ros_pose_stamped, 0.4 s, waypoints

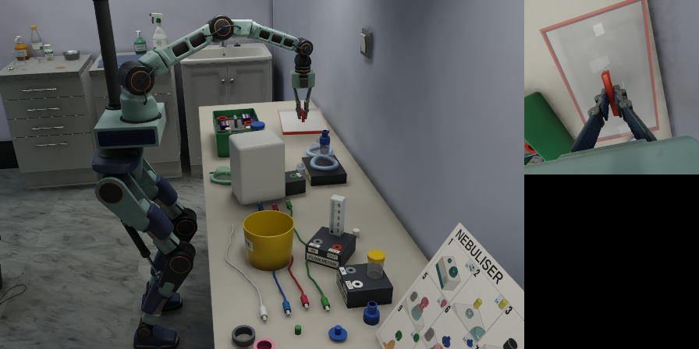R 662 228 78, 0 1 -100, 100 -4 0, 12. Base. Camera 349 -1827 793, 6 90 -43, 100 -8 -2
pose: {position: {x: 0.6621, y: 0.2280, z: 0.0783}, orientation: {x: -0.720, y: -0.694, z: -0.003, w: 0.002}}
gripper: {position: 0.0124}
base: {forward: 0.0000, left: 0.0000, turn_left: 0.000}

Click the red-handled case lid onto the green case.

pose: {position: {x: 0.5596, y: 0.1888, z: 0.1726}, orientation: {x: -0.705, y: -0.709, z: -0.005, w: 0.001}}
gripper: {position: 0.0064}
base: {forward: 0.0000, left: -0.0001, turn_left: 0.000}
